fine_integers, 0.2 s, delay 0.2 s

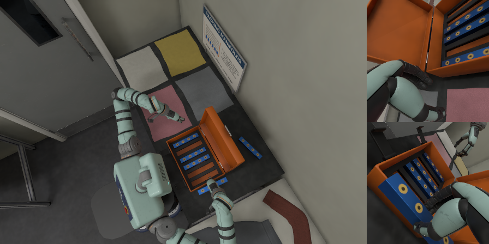R 448 -148 123, 14 -3 -99, 0 100 -3, 19, tips 13 22 104, 17 54 105, 3 55 105. L 437 257 137, 13 12 -98, -69 73 0, 43, tips 12 -11 104, 18 -67 105, 4 -67 105. Base. Camera 359 -184 1319, 9 33 -94, 90 -44 -7
44785,-14831,12309,6,30032,-453,1939,1336,2250,10405,1687,5433,10547,338,5463,10542,43701,25722,13676,-10969,27628,939,4329,1214,-1141,10430,1786,-6732,10514,370,-6726,10503,0,0,0

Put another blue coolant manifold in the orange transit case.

43689,-9672,11780,37,30129,-1772,469,1521,4405,9623,1663,4001,10052,326,4680,10252,43741,25765,13653,-10967,27626,927,4364,1225,-1118,10430,1784,-6751,10515,372,-6711,10502,-1,-1,-1
